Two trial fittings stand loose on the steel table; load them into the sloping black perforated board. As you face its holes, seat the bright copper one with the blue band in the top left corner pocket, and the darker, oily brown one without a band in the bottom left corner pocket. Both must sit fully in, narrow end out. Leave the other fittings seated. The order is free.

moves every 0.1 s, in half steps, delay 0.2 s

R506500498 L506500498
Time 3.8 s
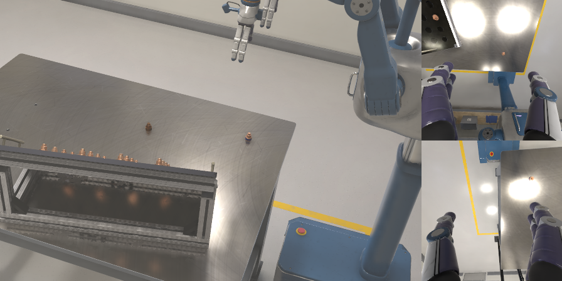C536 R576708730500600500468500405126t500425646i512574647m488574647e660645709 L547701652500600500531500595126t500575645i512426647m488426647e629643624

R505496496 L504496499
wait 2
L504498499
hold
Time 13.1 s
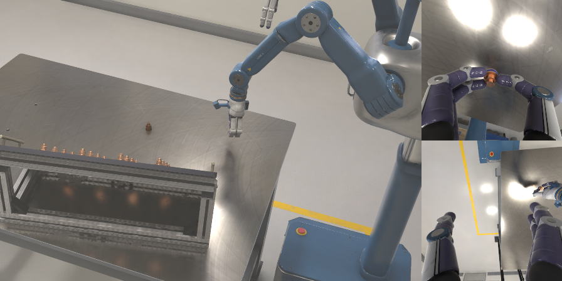C536 R576707730500600500468500405126t500425646i512574647m488574647e660645709 L548790661499600498490502599015t500516629i512484631m488484631e603668645

L473444409482498507500
L474442406481498508500
L475444407479496506500t500486492
L472442404479496506500
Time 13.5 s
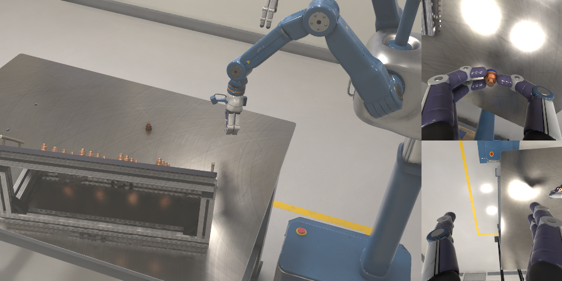C536 R576707730500600500468500405126t500425646i512574647m488574647e660645709 L542777642495599487488512599015t500516629i512484631m488484631e605660628

L474442406479498506500
L472442404479498506500i500513492
L472442404478496507500m500513492
L475442405479496509500
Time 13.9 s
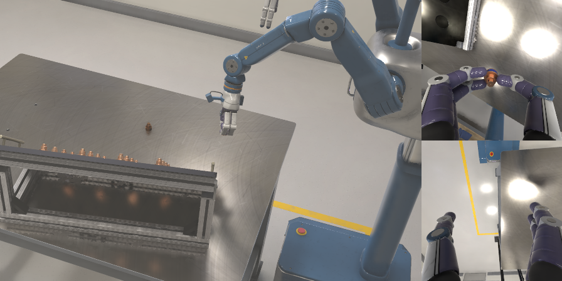C536 R576707730500600500468500405126t500425646i512574647m488574647e660645709 L537767626491597477486522597015t500516629i512484631m488484631e606657618

L475442405479498506500
L475442405479498506500
L474442403479496506500
L474442403481496508500
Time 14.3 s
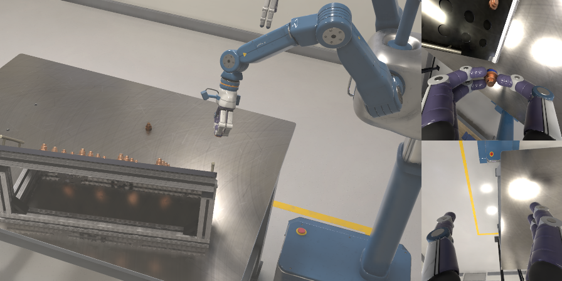C536 R576707730500600500468500405126t500425646i512574647m488574647e660645709 L530754605487592463483535592015t500516629i512484631m488484631e608656602

L477444403479496506500
L477444403479496506500
L477442403479496506500
L477442403479498506500
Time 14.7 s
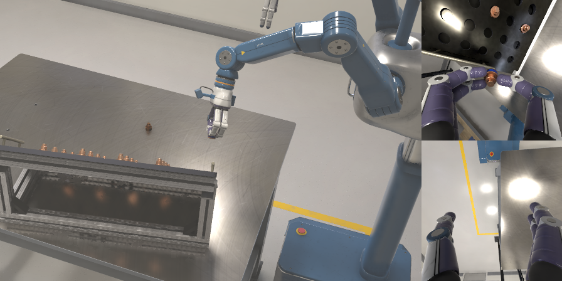C536 R576707730500600500468500405126t500425646i512574647m488574647e660645709 L523743586484586452480545587015t500516629i512484631m488484631e609658592

L478444405481498505500
L478442402481496505500
L478442402479496506500
L482446404479496506500
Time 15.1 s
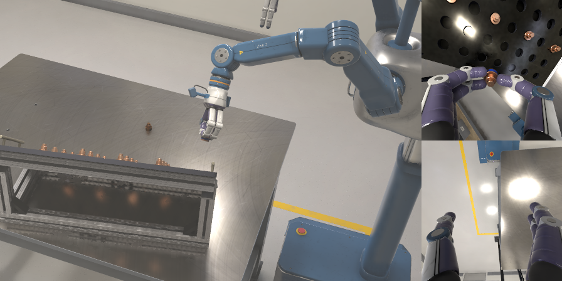C536 R576707730500600500468500405126t500425646i512574647m488574647e660645709 L517732567481579442476554581015t500516629i512484631m488484631e609661585

L485454404482498507500
L493482414487498506500
L503510423490498503500
L512526444
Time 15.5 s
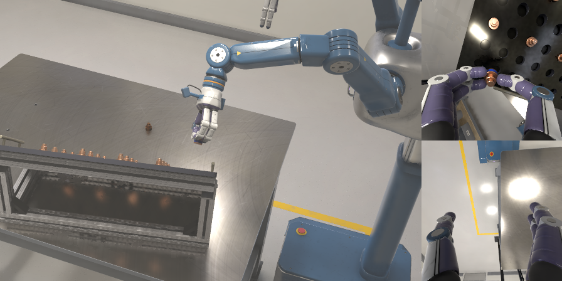C536 R576707730500600500468500405126t500425646i512574647m488574647e660645709 L512722548479571433473562574015t500516629i512484631m488484631e608665580

L517526463
L515516480
hold
L512498496
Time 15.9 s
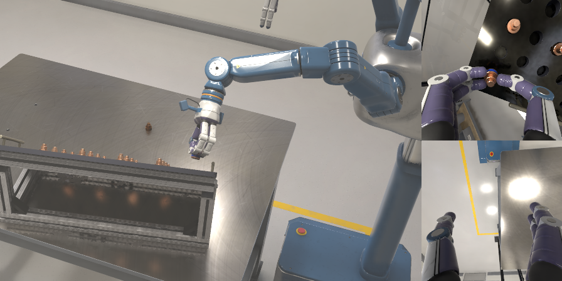C536 R576707730500600500468500405126t500425646i512574647m488574647e660645709 L512726539479569430472564572015t500516629i512484631m488484631e608669575

hold
hold
hold
Lt500487492
hold
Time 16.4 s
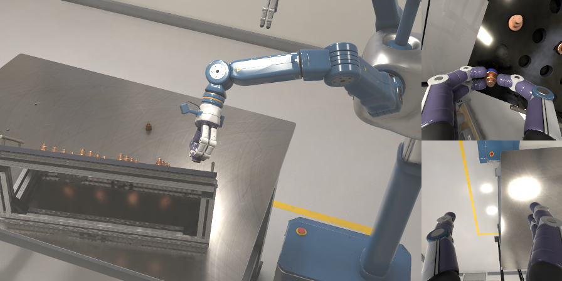C536 R576707730500600500468500405126t500425646i512574647m488574647e660645709 L512727538479568430472564571015t500516629i512484631m488484631e609669574

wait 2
L514504489497502502500
L516510485497504505500
L516512482498506507500
L516510485499504506500
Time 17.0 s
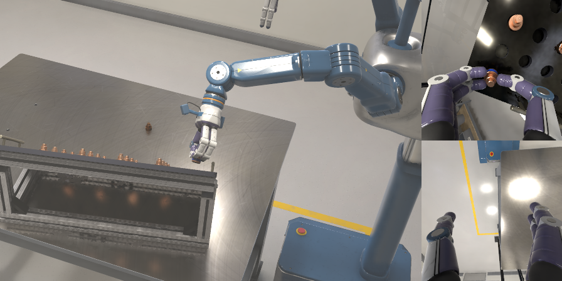C536 R576708730500600500468500405126t500425646i512574647m488574647e660645709 L512728537476567430472565571015t500516629i512484631m488484631e610670572

L514506489500502503500
hold
hold
hold
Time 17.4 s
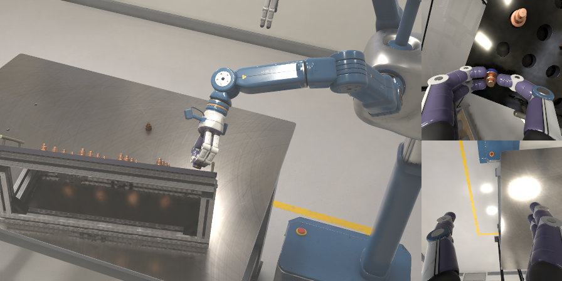C536 R576707730500600500468500405126t500425646i512574647m488574647e660645709 L513730536473566430472564571015t500516629i512484631m488484631e612671568

hold
hold
L513500494501500502500
L513504494
L514506492
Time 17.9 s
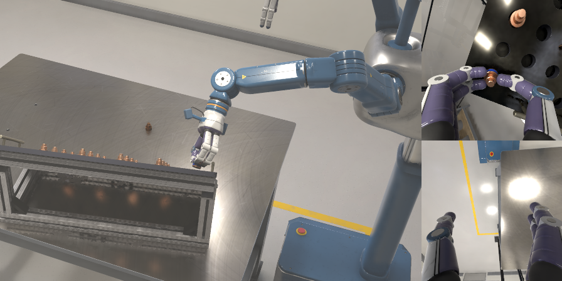C536 R576707730500600500468500405126t500425646i512574647m488574647e660645709 L513730536473566430472564571015t500516629i512484631m488484631e612671568

L514504492500500500500
L514504492
L513502490502496496500
L511502488503490488500
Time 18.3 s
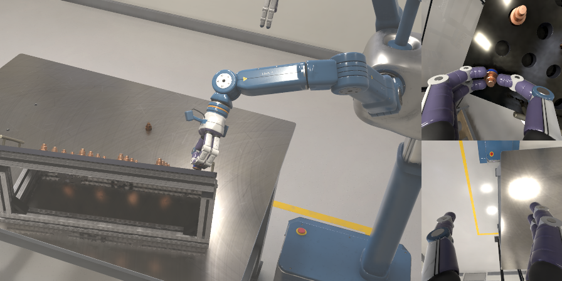C536 R576707730500600500468500405126t500425646i512574647m488574647e660645709 L513732536471566431472563572015t500516629i512484631m488484631e613672566

L508502491506484482500
L506502495507482479500
L506500495506484482500
L509498495504490489500
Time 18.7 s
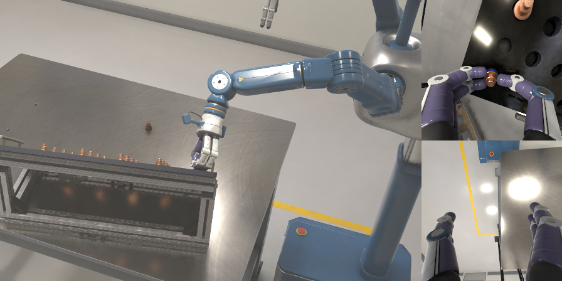C536 R576707730500600500468500405126t500425646i512574647m488574647e660645709 L513733534483570431472564572015t500517629i512485631m488484631e606673574

hold
hold
hold
Lt500490495i500510494m500510494
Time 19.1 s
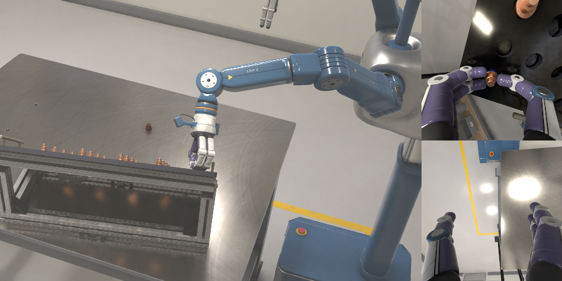C536 R576707730500600500468500405126t500425646i512574647m488574647e660645709 L513733534491573432472564572015t500517629i512485631m488484631e602674577

Lt500496498i500504498m500504498
Lt500501500i500499500m500499500
Lt500503500i500497500m500497500
Lt500505500i500495500m500495500
